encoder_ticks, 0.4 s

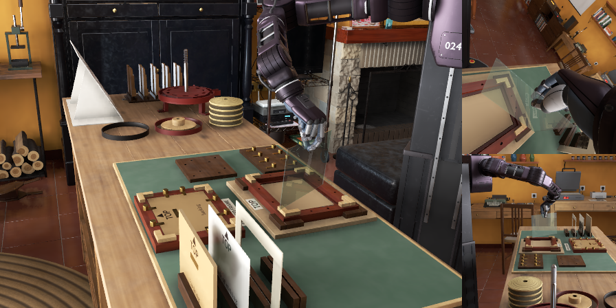R joints 58 78 -80 105 115 -54 -72, 380 -273 198, 0 0 -100, 13 99 0, 0, tips 12 35 104, 20 45 105, 4 44 105, -9 36 47, -18 35 43. Torso joints 852. Base. Camera 1389 79 568, -82 -45 -35, -49 87 2
2708,2935,1135,3238,3354,1436,1224,0,12,35,104,20,45,105,4,44,105,-9,36,47,-18,35,43,852,0,0,2048

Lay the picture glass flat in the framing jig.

2679,2975,1142,3279,3381,1290,972,0,13,48,99,18,39,103,4,37,101,-9,35,47,-18,35,43,852,0,0,2048
